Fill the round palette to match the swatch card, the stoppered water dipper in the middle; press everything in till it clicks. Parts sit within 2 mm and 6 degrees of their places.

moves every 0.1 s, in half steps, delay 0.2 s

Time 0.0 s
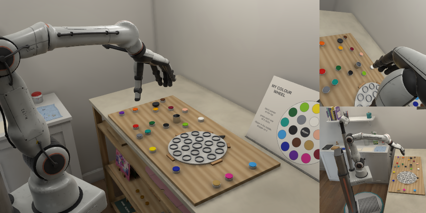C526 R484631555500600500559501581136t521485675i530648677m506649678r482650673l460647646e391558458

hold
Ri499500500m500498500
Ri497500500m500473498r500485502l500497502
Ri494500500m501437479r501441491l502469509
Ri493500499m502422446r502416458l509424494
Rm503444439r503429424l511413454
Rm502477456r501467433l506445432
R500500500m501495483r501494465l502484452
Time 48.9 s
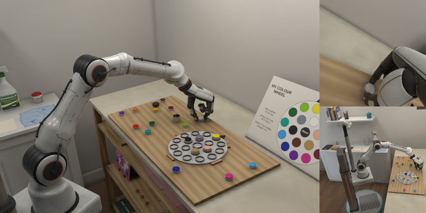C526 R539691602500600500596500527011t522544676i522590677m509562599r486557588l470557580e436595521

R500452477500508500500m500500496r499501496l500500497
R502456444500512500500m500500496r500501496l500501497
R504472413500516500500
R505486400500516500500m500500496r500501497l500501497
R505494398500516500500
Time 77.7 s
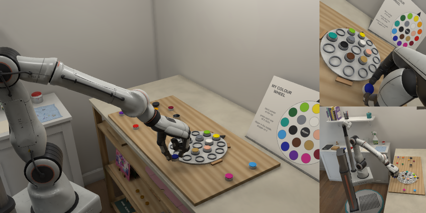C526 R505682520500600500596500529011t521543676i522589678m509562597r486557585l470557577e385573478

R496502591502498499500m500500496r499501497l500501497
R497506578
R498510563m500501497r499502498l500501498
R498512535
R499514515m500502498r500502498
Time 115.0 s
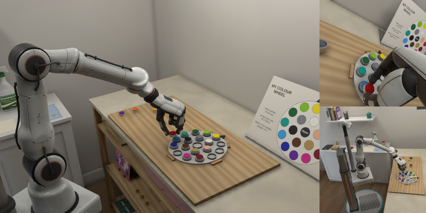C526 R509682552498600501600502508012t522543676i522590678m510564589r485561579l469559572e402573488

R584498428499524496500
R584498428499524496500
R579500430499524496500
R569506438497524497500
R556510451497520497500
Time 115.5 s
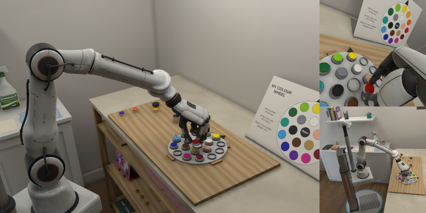C526 R533682531499600501599501483012t522543676i522590678m510564589r485561579l469559572e414576490

R536512470499512498500
R515512488499506498500
R503508497
hold
hold
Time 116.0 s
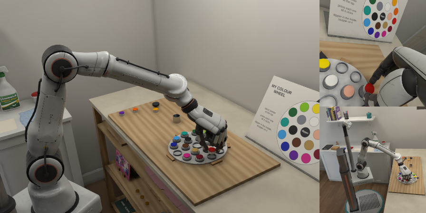C526 R542685523499600501596501472012t522543676i522590678m510564589r485561579l469559572e421578492

R498500501499500498500
hold
R497504499t501514496i502486496l500500501
R497512497t502520494i503480494
R495520498t502520494
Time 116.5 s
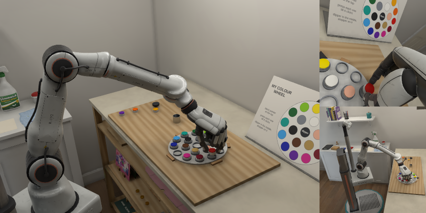C526 R542685523500600500596500473012t522544676i522590678m510564589r485561580l469559572e421578492

R497520499t502520494l501500500
R498516501
R497516499
R496520500
R495526498
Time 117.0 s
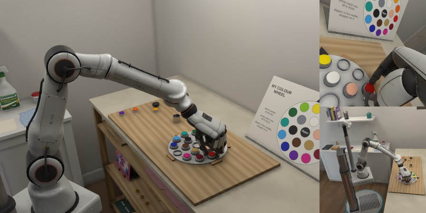C526 R541689523500600500596500473011t522544676i522589677m510564589r485561580l469559573e422578493

R495530498
hold
hold
hold
R497510499t501510497i501490497
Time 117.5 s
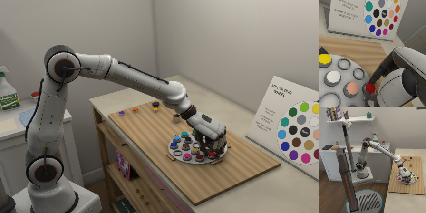C526 R541690523501600501596499473011t521545675i522589677m510564589r485561580l469559573e422578493

R497498499t500499500i500499500l500500501
R499496498i500501500l500500501
R499494498t500499500i500501500l501500500
R497492499t500499500i500502500l501500500
R498486501
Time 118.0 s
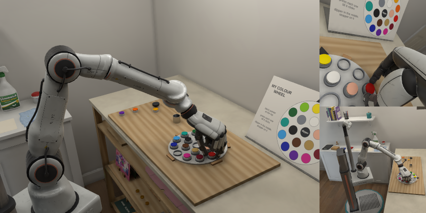C526 R541690523500600500596500473015t521542676i522591678m510564589r485561580l468559573e422578493

R497468503500496500500t500499500i500501500
R492454512500490500500t500497500i500502500m500499502r500499502l500499502
R477458541500484500500t500495500i500504500m499501505r500500505
R461474572500480500500m499500507r500498505l501497507
R451488591500480500500t501497501m500496508r500498509l501499504
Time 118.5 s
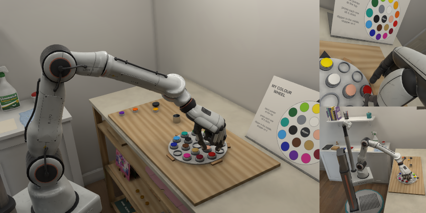C526 R538681530500600500598500481020t521538676i522595678m509564593r485560583l468558575e418577491

R448494596500480500500m500498509l502497505
R450500594501480502500t500499501r500499507l502498504
R448502596501478502500m499502505r500500503l501498504
R450500594503480501500m500500503r500500503
R450500594503480501500m500500503l500501502
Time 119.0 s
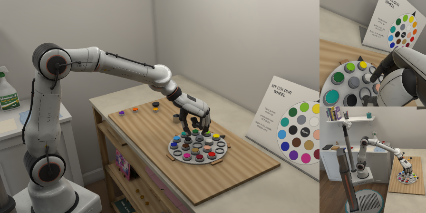C526 R525680556501600499600499501023t521536677i522597678m509562603r486558592l470554583e413576495

R451500593503480501500i499500500
R450500595503478501500
R450498594503478501500
R451498591503480501500
R450498595503480501500
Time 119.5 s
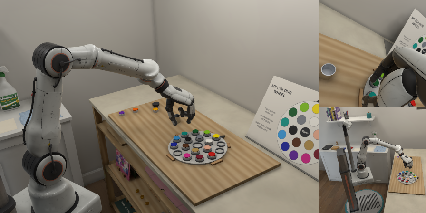C526 R513680580501600499598499518023t521536677i521597678m509562605r486558594l470555584e413577501

R450500595503480501500
R450500594503480501500
R451498591503480501500
R450498594503478501500
R451498593503478501500
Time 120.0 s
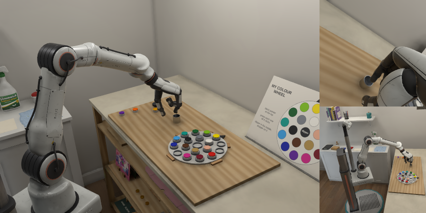C526 R499680606501600499593500537023t521536677i521597678m509562605r486558594l470555584e414580510

R451498593503480501500
R453502590503480501500
R458510577503482501500
R470518556503484501500
R484520532504490500500
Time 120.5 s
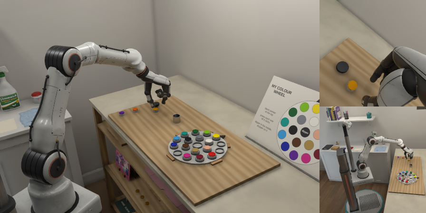C526 R486682633500600498584501555023t521536677i521597678m509562605r486558594l470555584e415586522

R495518510504496500500
R500508500
R501502497
hold
hold
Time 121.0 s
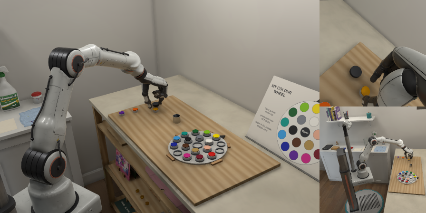C526 R484685636500600500582500558023t521536677i521597678m509562605r486558594l470555584e416588525

hold
hold
R500498496
hold
R501498497
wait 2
R499514498
R499528498t500504500i500498500
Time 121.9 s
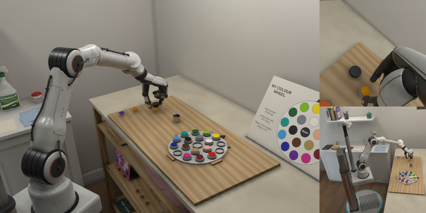C526 R484686636500600500582500558023t521536677i521597678m509562605r486558594l470555584e416588525

R499530498t500506500i500492500
R499518498t500506500i501489500
R499508498t500505500i500495500
Rt500505500i500495500
Rt500503499i500497499
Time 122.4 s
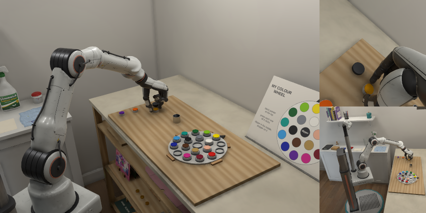C526 R484692636500600500582500558013t521541677i522590678m509562605r486558594l470555584e416589526

R501498497t501506498i501493498m500500497r500500497l501501498
R501492497t501509497i502490497m500499495r500500496l501501496
R501482497t501510497r500500496
R504460492m500500495r500500496l501501496
R513446482t501510498i501490498m500500495r500500496l501501497
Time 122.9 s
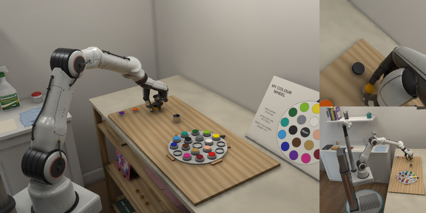C526 R484690636500600500582500558011t521543676i522589678m509561601r486558590l470556581e416588526

R533448456r500501496l501501497
R553464431i501490497m500500496r500501496l500501497
R565480416m500500496r500501496l500501497
R566492413
R565498412498502501500m500500496r500501496l500501497
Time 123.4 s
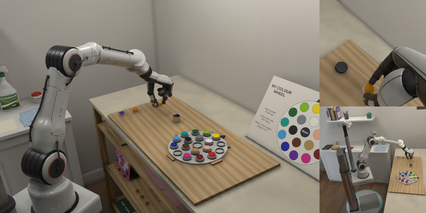C526 R495680622500600501582500558011t521542677i522588678m509562595r486558584l470558576e416583516

R564500414
R566500413m500501497r500501497
R566498413m500502498r499502498
R567498411499502498500
R568498413
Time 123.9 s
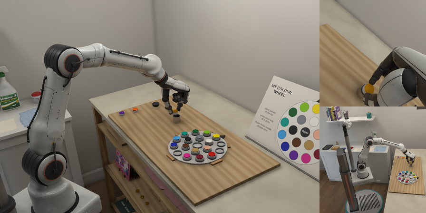C526 R512680599499600500582500557012t521542677i522588678m510563590r486560580l469559573e419581507

R564498414
R564498414
R566498413
R566498413
R563498412497502499500
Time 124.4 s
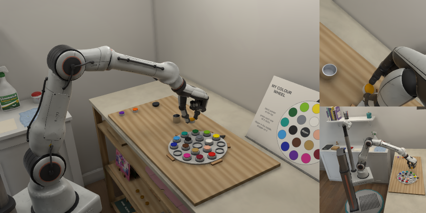C526 R532680573500600500582500557012t521542677i522588678m510564589r485561580l469559573e424580500

R564496414
R564498414499502498500
R562504415
R554510428
R538518447500502500500
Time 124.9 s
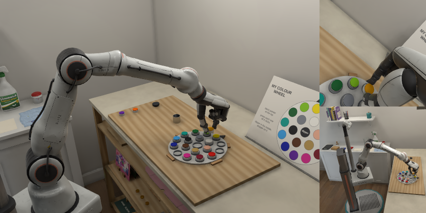C526 R548680552500600500583500556012t521542677i522588678m510564589r485561580l469559573e431583495

R521520471
R508518488
R499508498
R496502500
hold
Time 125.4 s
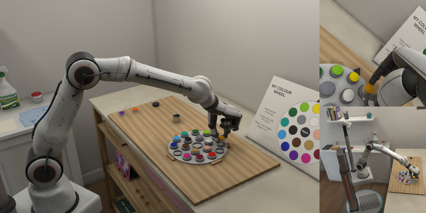C526 R554685544500600500583500555012t521542677i522588678m510564589r485561580l469559573e436585494

hold
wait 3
R496496501
hold
hold
hold
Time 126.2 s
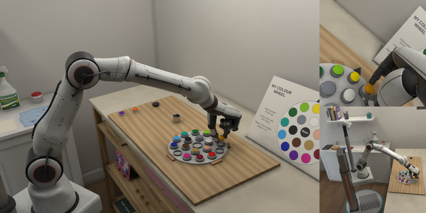C526 R554685545500600500583500555012t521542677i522588678m510564589r485561580l469559573e436585494

R499508498t502516496i502485496m500500501
R499516498t503522493i503480493
R499520498t503523493i503479493
R497518499i503478493m500500499
R497518499
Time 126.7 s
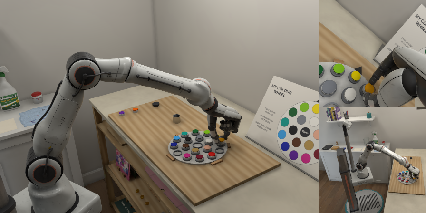C526 R554688545500600500583500555011t522544676i522588678m510564590r485561580l469559573e437585494

R496516500
R496524500
R495532498
R495532498
hold
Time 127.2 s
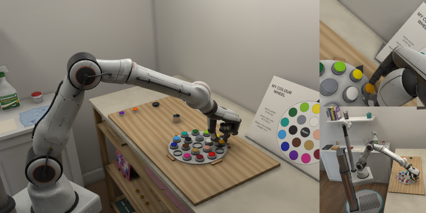C526 R554690545501600500583499555011t522544676i522588678m510564589r485561580l469559573e438586494

hold
R496514500t501511497i502489497
R498500501t501500500i500499500
R498496501t500499500i500501500
R497494499t500499500i500502500
R497492499t500499500i500502500
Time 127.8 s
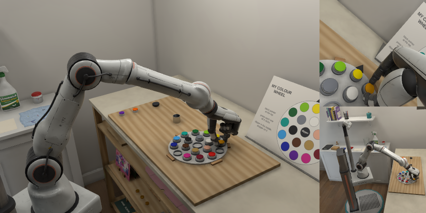C526 R554690545500600500583500555014t522542677i522589678m510564589r485561580l469559573e437586494

R498486501t500498500i500502500
R496468501500498500500t500497500i500503500
R488454509t500498500m500500503r500499502l500499502
R463458531500498500500t500497500i500504500m500499507
R438474557500496500500t500497500i500503500m500498506r500497509l501497507
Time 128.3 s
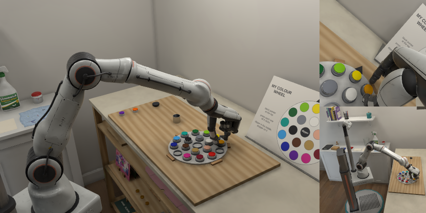C526 R554685545500600500583500556018t522539676i522593678m510564589r485561580l469559573e435584494

R424488571500496500500i500503500m499499510r500498506l501498505
R422494572500496500500m499500506r500499504
R422498572500496500500m499501506r500500503l501500502
R421498574501496502500m500500503l501500502
R424500571501496502500m500500503r500500503l501500502
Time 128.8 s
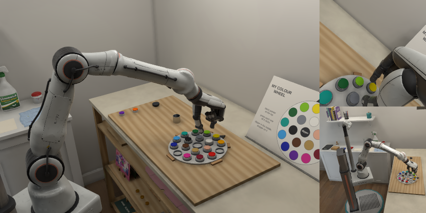C526 R537680562501600500581499558023t522536676i522598678m509562600r486558587l469556579e424579496

R422498572501496502500m500500503r500500503l500500502
R421498570501496502500m500500503r500500503l500500503
R420498572501494502500r500500503
R424500571l501500502
R422498572501496502500r500499501
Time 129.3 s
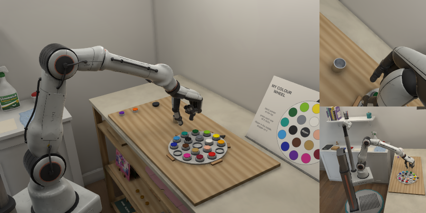C526 R516680582500600500579500561023t522536676i522598678m509562605r486558592l469556583e416578499

R422498572
R424498571503496501500
R420500572503494501500
R423498569
R422498572500496500500
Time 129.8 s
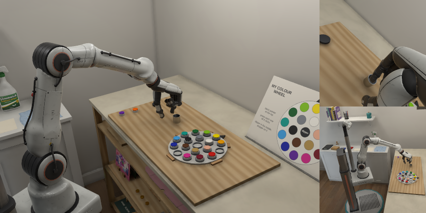C526 R495680602500600500577500564023t522536676i522598678m509561605r486557594l470556584e411577503

R424498571500496500500
R424500571501496502500
R422498572501494502500
R422498572
R427502568503496501500
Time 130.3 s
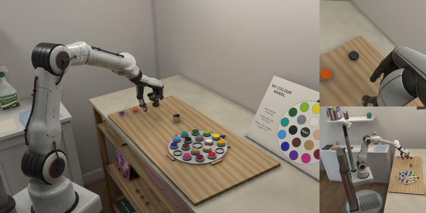C526 R472680625500600499574500567023t522536676i522598678m509561605r486557594l470556584e408580512

R437510555503496501500
R450516544
R472520523501498502500
R491518505
R499510498503498501500
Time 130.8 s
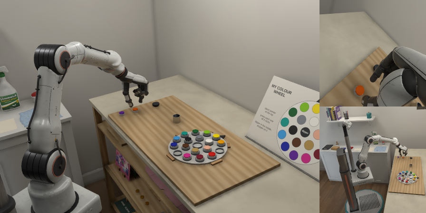C526 R457683639500600499573500569023t522536676i522598678m509561605r486557594l470556584e406583521

hold
hold
hold
hold
hold
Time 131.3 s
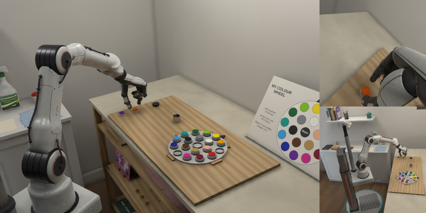C526 R457686639500600500572500569023t522536676i522598678m509561605r486557594l470556584e406583521

R503496497
hold
R503498497
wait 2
R499514498
R499528496t499502500i499497500
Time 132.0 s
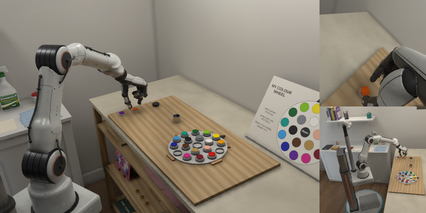C526 R458686639500600500572500569023t522536676i522598678m509561605r486557594l470556584e407583521

R500530496t500508500i500492500
R501520497t500501500i500498500
R501508497t500505499i500495499m500500498r500501498l500500499
Rt501508498i501492498m500499495r500500496l500500496
Rt501511498i501490498m500499495r500500496l501500496
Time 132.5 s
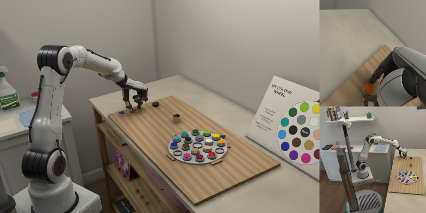C526 R457692639500600500572500569015t522541676i522592678m509562604r486557593l470556584e407584523

R499496498i501492498m500500495r500500496l501501496
R499490498m500500495r500500496l501501496
R501480497i501492498r500501496
R505462492500504500500t500508498m500500496r500501496l500501497
R515446482500506500500m500500496r500501496l500501497
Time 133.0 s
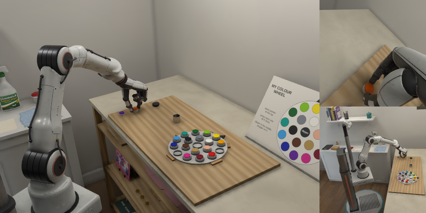C526 R457690639500600500572500569011t522543676i522590677m509561597r486557587l470557578e407584522

R535450457500508500500
R558464431500510500500m500500496r500501496l500501497
R572482418500510500500
R574492417500510500500m500501497r499502498l500501498
R572498418498512501500
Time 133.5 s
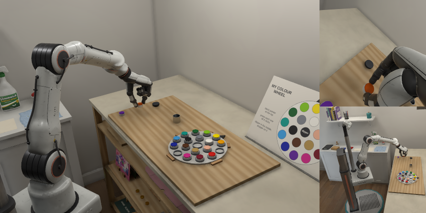C526 R469680626500600501577499563011t522543676i522590678m509561591r486558581l469559573e407579511

R572500418498512501500m500502499r499502499
R572500418497510499500
R571498416499510498500
R573498415499512498500
R572498418497512499500
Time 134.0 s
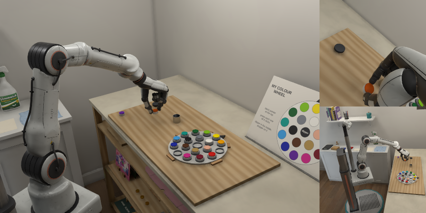C526 R489680603500600501583500555012t522543676i522590678m510563589r485560580l469559573e408576502

R574498417497510499500
R572498418499510498500
R571498416499512498500
R573498415497512499500
R574498417497512499500
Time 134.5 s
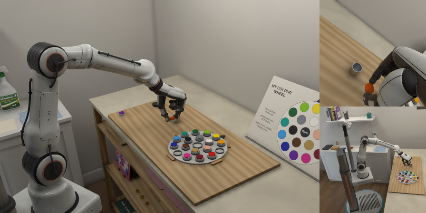C526 R508680580500600501589500546012t522543676i522590678m510563589r485560580l469559573e410576496

R572498418499512498500
R572498418499510498500
R572498418499510498500
R573498415499512498500
R572498418497512499500
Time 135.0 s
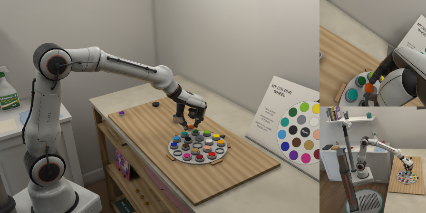C526 R529680558499600501593500537012t522543676i522590678m510563589r485560580l469559573e416577493

R572500418497512499500
R569502421499510498500
R560510431499510498500
R544516447499508496500
R525520469499506496500
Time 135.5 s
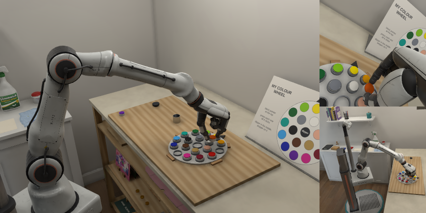C526 R547681536499600501596501527012t522543676i522590678m510563589r485560580l469559573e425579491

R507518489
R498512501
hold
hold
hold
